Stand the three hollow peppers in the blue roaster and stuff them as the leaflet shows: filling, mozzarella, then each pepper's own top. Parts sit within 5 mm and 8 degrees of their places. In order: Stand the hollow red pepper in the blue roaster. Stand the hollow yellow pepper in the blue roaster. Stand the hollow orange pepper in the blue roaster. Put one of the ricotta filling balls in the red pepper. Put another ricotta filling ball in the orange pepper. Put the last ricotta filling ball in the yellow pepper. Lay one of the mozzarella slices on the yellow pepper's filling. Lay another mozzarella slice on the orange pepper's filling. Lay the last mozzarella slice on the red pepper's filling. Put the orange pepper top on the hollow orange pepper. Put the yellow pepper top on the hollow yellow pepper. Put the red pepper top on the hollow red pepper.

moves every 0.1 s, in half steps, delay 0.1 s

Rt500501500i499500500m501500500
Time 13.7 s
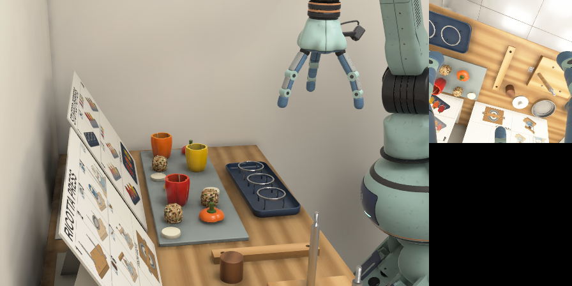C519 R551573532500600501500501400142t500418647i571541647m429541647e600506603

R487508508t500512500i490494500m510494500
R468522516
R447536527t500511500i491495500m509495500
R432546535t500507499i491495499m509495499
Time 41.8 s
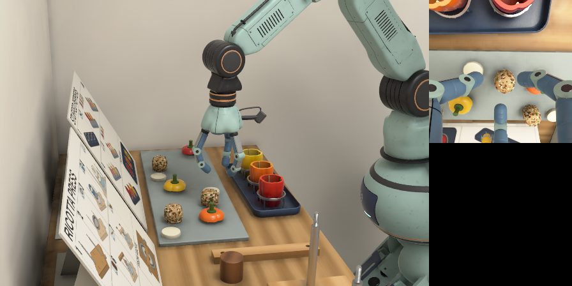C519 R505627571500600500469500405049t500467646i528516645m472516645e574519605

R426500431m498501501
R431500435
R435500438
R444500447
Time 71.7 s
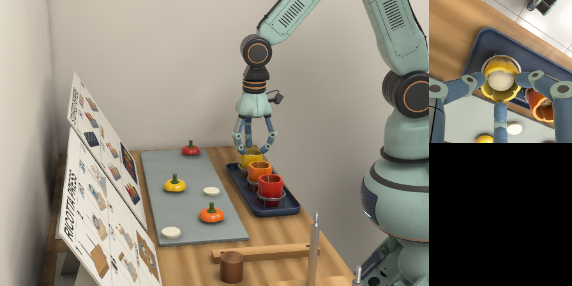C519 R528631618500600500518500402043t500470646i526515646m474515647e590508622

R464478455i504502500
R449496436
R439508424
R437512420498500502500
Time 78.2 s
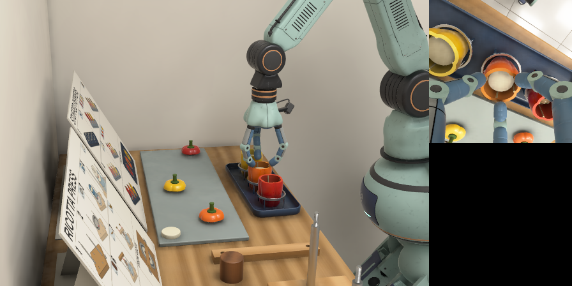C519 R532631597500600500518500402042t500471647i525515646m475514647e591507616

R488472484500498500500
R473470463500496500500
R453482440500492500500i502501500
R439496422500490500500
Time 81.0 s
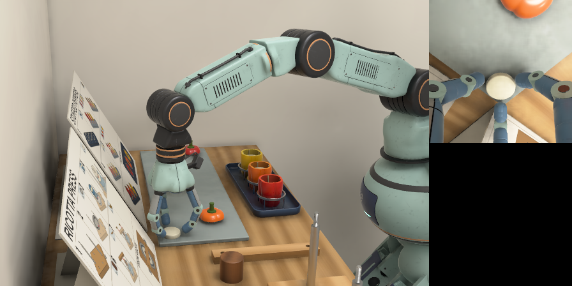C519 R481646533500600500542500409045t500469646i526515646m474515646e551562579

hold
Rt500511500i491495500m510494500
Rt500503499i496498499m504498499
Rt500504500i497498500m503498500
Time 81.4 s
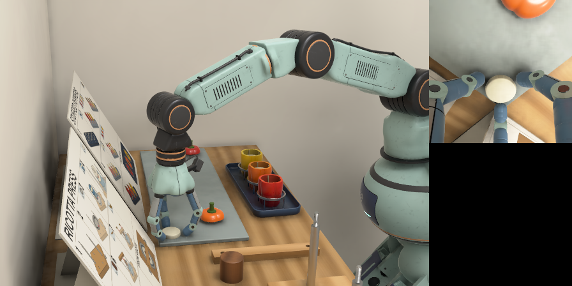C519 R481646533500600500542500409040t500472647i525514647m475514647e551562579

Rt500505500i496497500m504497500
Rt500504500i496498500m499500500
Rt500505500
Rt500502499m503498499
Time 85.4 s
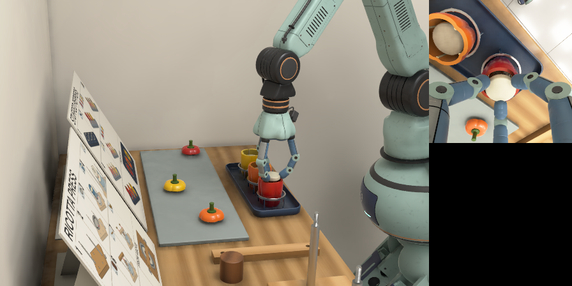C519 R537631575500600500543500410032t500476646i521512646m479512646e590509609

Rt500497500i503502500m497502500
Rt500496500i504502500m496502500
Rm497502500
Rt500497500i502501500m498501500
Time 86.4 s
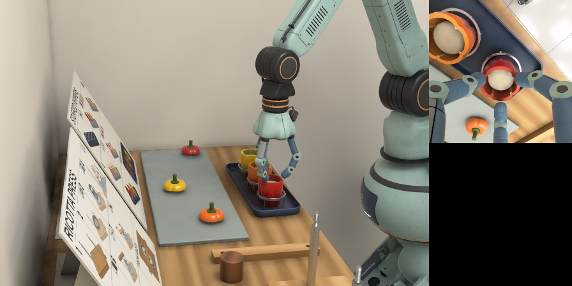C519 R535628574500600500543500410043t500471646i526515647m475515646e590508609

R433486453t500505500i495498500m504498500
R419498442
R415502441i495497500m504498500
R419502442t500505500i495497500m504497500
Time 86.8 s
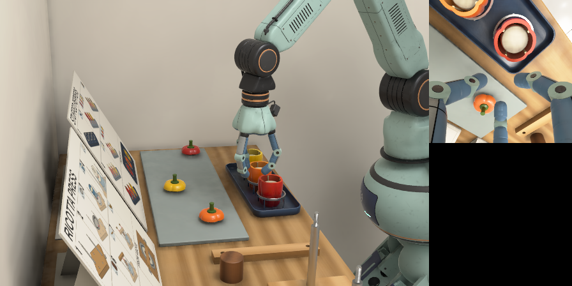C519 R522625565500600500543500410037t500474646i523513647m477514647e582514604

R424504446t500501500i499499500m501499500
R435504454t500504499i495497498m505497498
R449502465t500502500i499499500m502499500
R471500480t500503499i496497498m504498499
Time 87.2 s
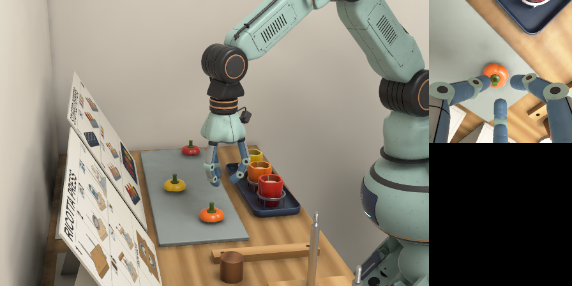C519 R506626554501600501543500410029t500477646i519511647m480512646e571524596

Rt500505498i493496497m506496497
R500500500t500499500i501500500m499501500
Rt500499501m498501501
R500504500t500497501i503502502
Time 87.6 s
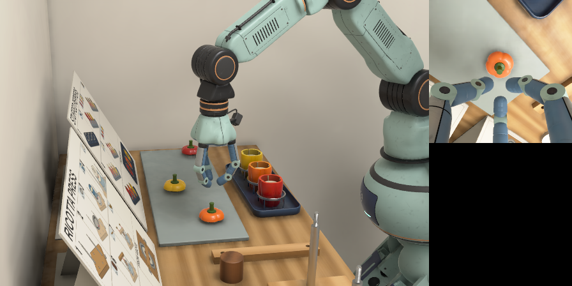C519 R502626551500600500543500410018t500482645i514508644m485509644e568527594

R500522502t500502499i497499499m503498499
R501540504t500499501i501501501m499501501
R498550502t500502500i497499499m503498499
R498550502t500505498i494497497m506497497
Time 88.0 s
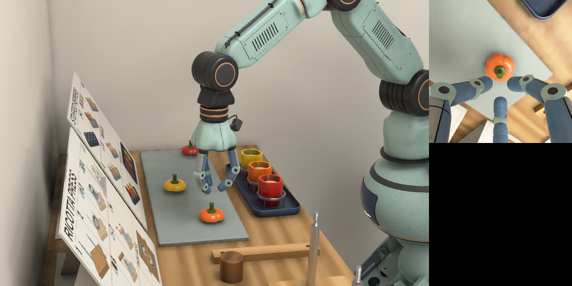C519 R502631552500600500543500410021t500480645i516509645m484509645e567528593

R500544502t500500501i502501501m499500501
R500530500t500498501
R500518500
Ri502501501
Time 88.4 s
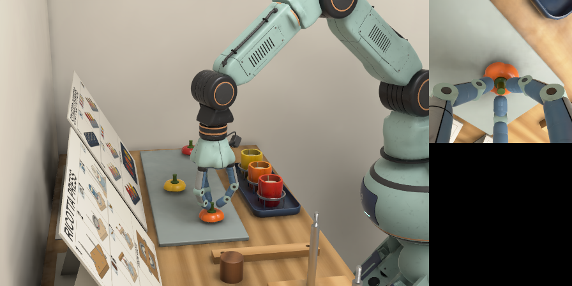C519 R502640552500600500543500410021t500481646i516509646m484509646e564532592

hold
Rt500505500i496497500m505498500
hold
Rt500505500i495497500m505497500
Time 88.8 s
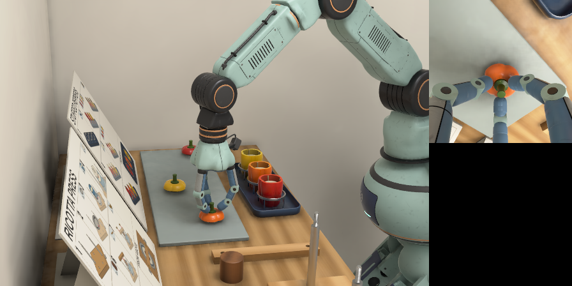C519 R502641552500600500543500410021t500482647i516509647m484509647e564532592

Rt500505500i495498500m505497500
Rt500505500i495498500m505497500
Rt500505500i495497500m505497500
Rt500505500i495497500m505497500
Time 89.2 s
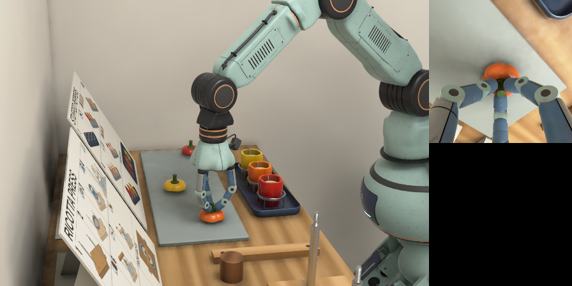C519 R502641552500600500543500410008t500488647i511506647m489506647e564532592

Rt500501499i498499498m503498498
Rt500504498i494497496m507496496
Rt500507495i490494493m511494492
Rt500509495i488493493m512494492
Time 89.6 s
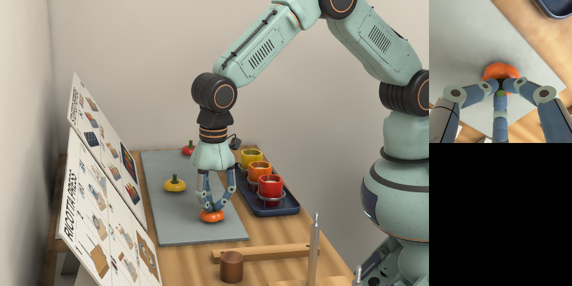C519 R502641552500600500543500410006t500489647i510506647m490505647e564532592

hold
Rm511494494
hold
hold
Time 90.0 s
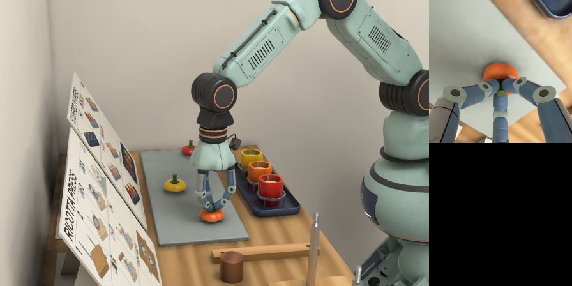C519 R502641552500600500543500410005t500489646i510505646m491505646e564532592

R507478509500502500500
R515458522500506500500
R526452543500512500500
R537456562500516498500
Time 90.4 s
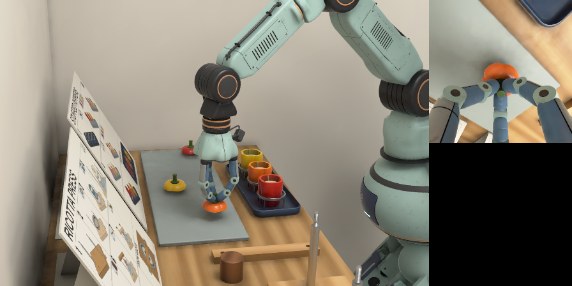C519 R504635555500600500540500408005t500489646i510505646m491505646e567529594

R546460574500518498500
R550462582500520500500
R550464584500522500500
R550468582502520498500
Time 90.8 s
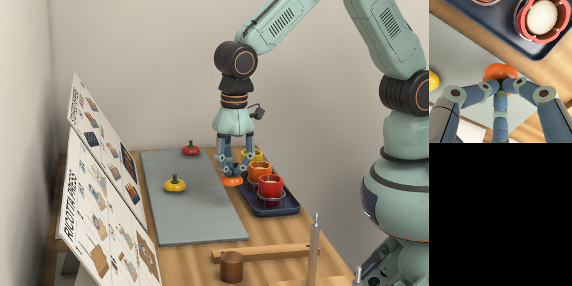C519 R516625574499600499524499403005t500489646i510505646m491505646e580514607

R549468580502520498500
R546470574502518498500
R539474563502516498500
R529480551502512500500
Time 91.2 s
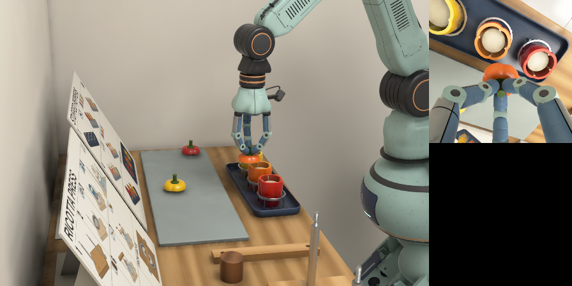C519 R525619588500600499512499401005t500489646i510505646m491505646e590508614

R516488528502508500500i488495494m510494494
R505496509
hold
hold
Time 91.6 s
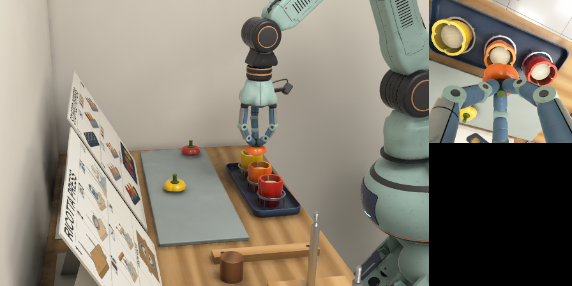C519 R528617594500600500507500400005t500490646i510506646m491505646e596505617

R511512507
R520526515
R520534515
R514536510
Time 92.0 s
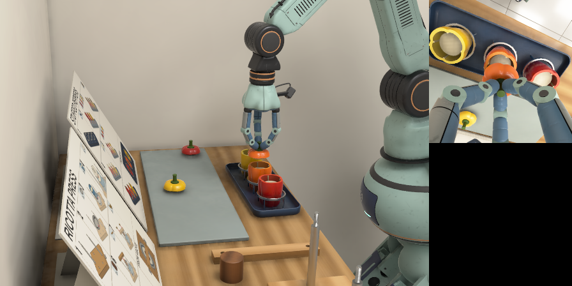C519 R531621596500600500507500400005t500490646i510506646m491505646e596505618

R505532505
R502526502
R500514500
hold
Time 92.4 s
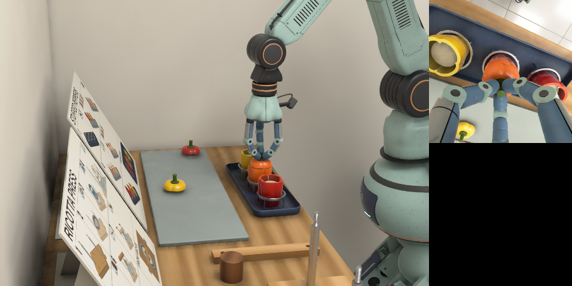C519 R532628597500600500507500400005t500490646i510506646m491505646e593506617

hold
Rt500506497i491496495m508496495
Rt500502499i497498499m503498499
Rt500499500i501501500m499500500
Rt500497500i503502500m497501500
Rt500495500i504503500m496503500
Rt500493500i505503500m494504500
Rt500495500
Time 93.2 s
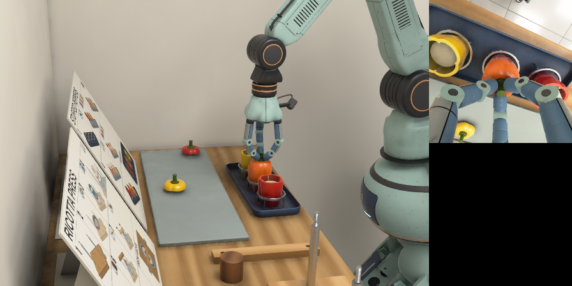C519 R532628597500600500507500400011t500487646i512507647m488506647e593506617

Rt500498500i502501500m497502500
hold
hold
R494476499t500497500i503501500m498501500
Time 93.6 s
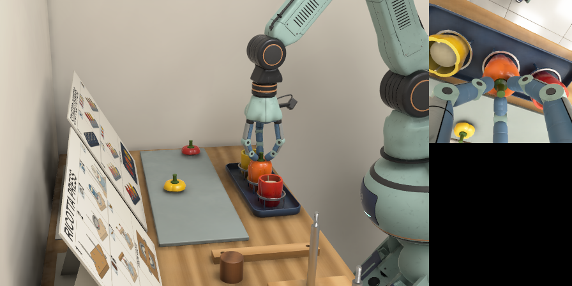C519 R532628597500600500507500400020t500482646i516509647m484509647e593506617

R482458498
R451468495498498500500i502501500
R420488491i501501500
R402502489
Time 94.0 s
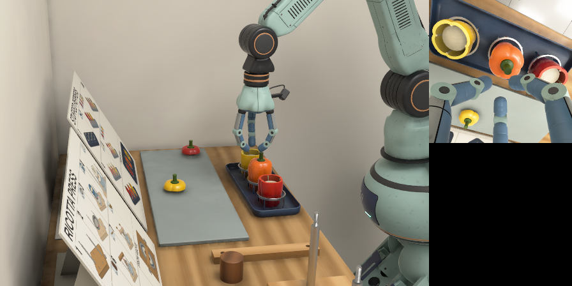C519 R524621596500600499508499400025t500479646i518510647m482510647e593506617

R396510490
R396512490
R400512489
R402514489
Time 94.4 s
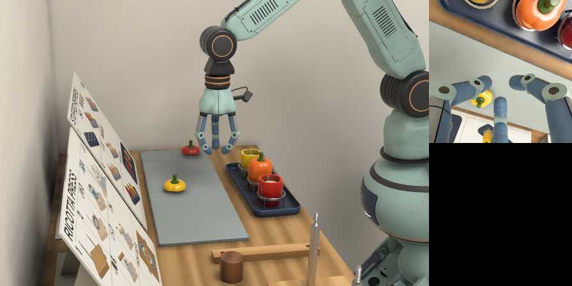C519 R502623594501600499508499400025t500479646i518510647m482510647e576516613

R406514491
R418510493
R439508494500500502500
R465504497
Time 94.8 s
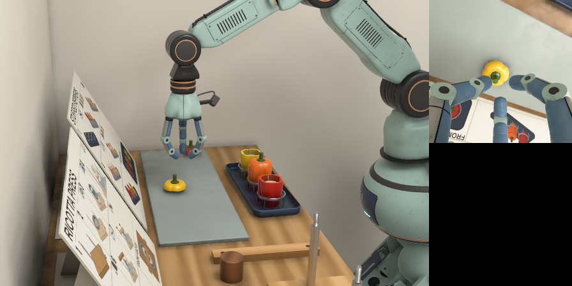C519 R483625592501600499508499400025t500479646i518511647m482510647e562528611

hold
hold
hold
R498520498i498499499m501499499
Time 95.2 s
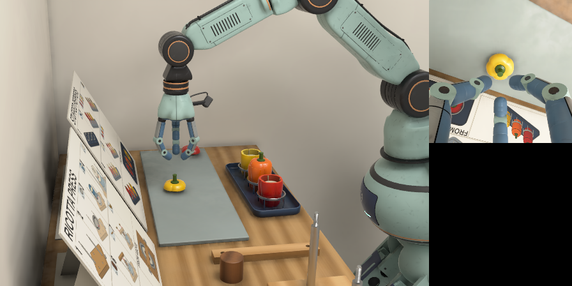C519 R480626592500600500508500400025t500479646i518511647m482510647e559531610

R495542497i499500500m500500499
R498552498m500501500
R500552498m499501500
R500542500
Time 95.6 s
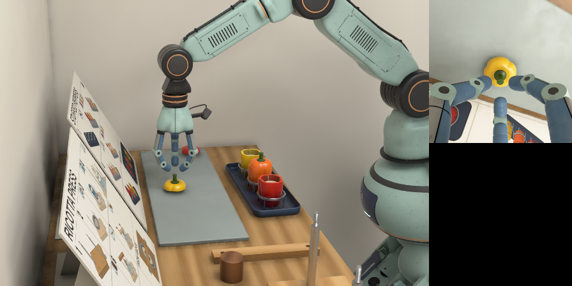C519 R480635591500600500508500400025t500479646i517510647m483510646e556534609

R500532500
R500516500
hold
hold
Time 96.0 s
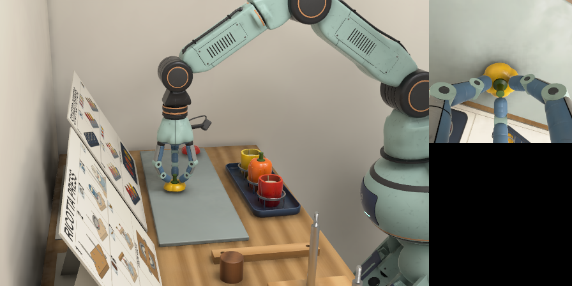C519 R480640591500600500508500400025t500479646i517510647m482511646e554537609

Rt500504500i496497500m503498500
hold
Rt500504501i496497500
Rt500504500i495497499m503498500
Rt500505500i495497500m503498500
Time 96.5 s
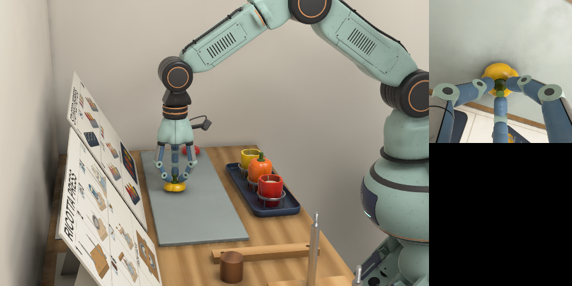C519 R480640591500600500508500400018t500483646i514508647m484509646e554537609

Rt500505500m503498501
Rt500505500i496498500m504498500
Rt500505500i495497500m504498500
Rt500501500i497498500m505497500
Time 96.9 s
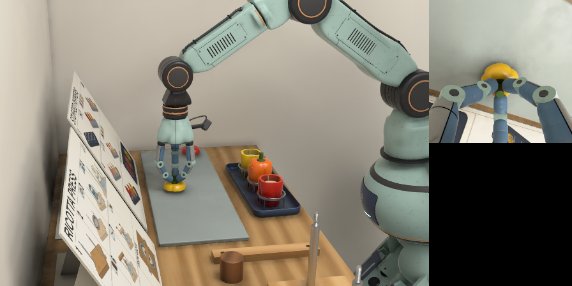C519 R480640591500600500508500400008t500488647i509505647m488507647e554537609

Rt500503498i496498497m504498498
Rt500506496i492495494m508495495
Rt500510495i488494492m511493493
Ri489494493
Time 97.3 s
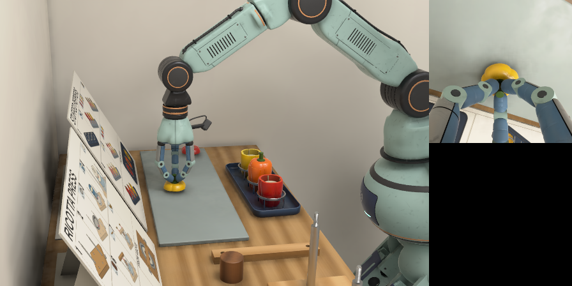C519 R480640591500600500508500400005t500489646i508504646m489506647e554537609

Rt500508496
Ri490494494
hold
hold
R509478505
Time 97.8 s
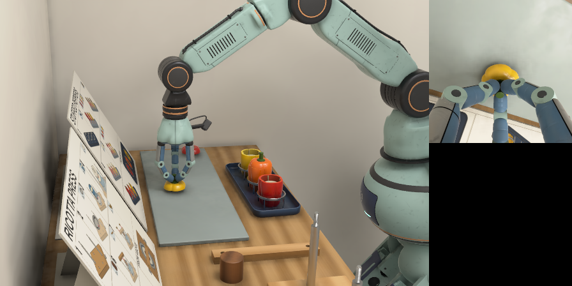C519 R480640591500600500508500400005t500490646i508504646m489506647e554537609

R524456513500496500500
R548450526500492500500
R567456535500488500500
R578462542502486500500
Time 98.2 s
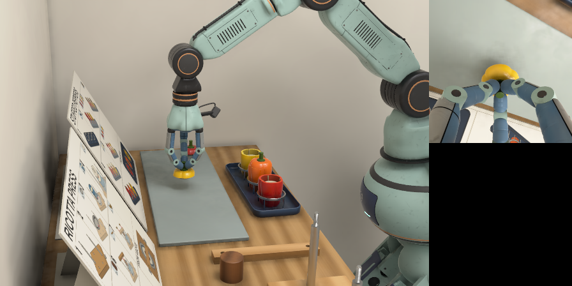C519 R487632595500600499512499401005t500490646i508504646m489506647e560529611

R585464545502484500500
R587466545500484498500
R589466546500484498500
R585468547502486498500
